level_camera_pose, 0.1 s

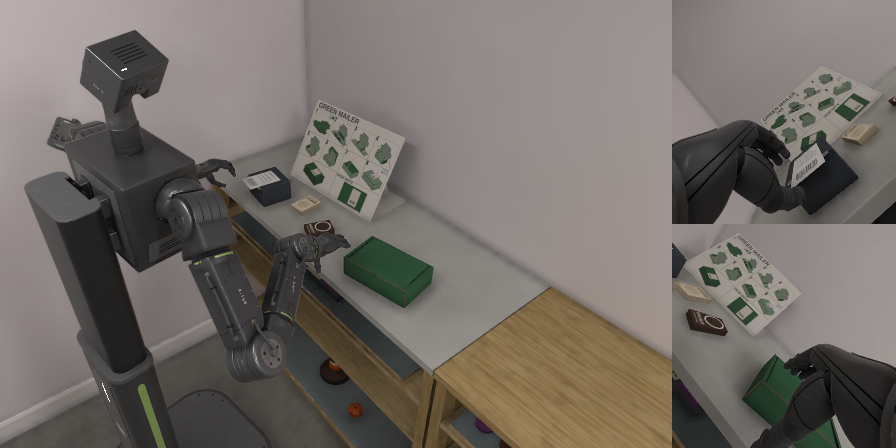R -17 933 1119, 22 93 28, 58 -36 73, 81, tips 12 -11 103, 18 88 105, 3 89 106, -10 90 102, -24 88 86. L -360 934 1522, 55 76 34, -65 65 -40, 36, tips 13 -16 104, 18 -64 105, 3 -64 105, -10 -64 102, -23 -66 92. Base. Camera 1053, 0 59 81, 100 0 0
R496733530522593528558464573081t500500500i500500500m500500500r500500500l500500500 L410733631555576534435565460036t500500500i500500500m500500500r500500500l500500500 B500500500

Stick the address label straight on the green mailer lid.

Rt500500501i500501500 L415740635564566539444575465036i500501500l499500500
